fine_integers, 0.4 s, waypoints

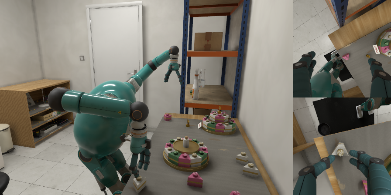R 308 -535 94, 0 1 -100, 25 97 1, 35, tips 0 -27 145, 12 26 146, -12 26 147. L 394 316 295, 0 1 -100, 80 -60 0, 126, tips 0 75 145, 12 -74 147, -12 -74 147. Base. Camera 446 -1154 541, -17 95 -25, 98 17 -1
30753,-53504,9416,4011,31141,144,3547,0,-2676,14529,1152,2579,14629,-1152,2584,14671,39429,31605,29468,-28025,-14027,-122,12610,0,7513,14545,1151,-7405,14655,-1152,-7406,14655,0,0,0

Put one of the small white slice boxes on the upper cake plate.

30262,-54148,8616,3584,31253,5,3531,0,-2618,14527,1151,2589,14622,-1151,2633,14663,39470,31614,29454,-28017,-14022,-121,12610,0,7513,14545,1151,-7405,14655,-1152,-7406,14655,-2,-15,1
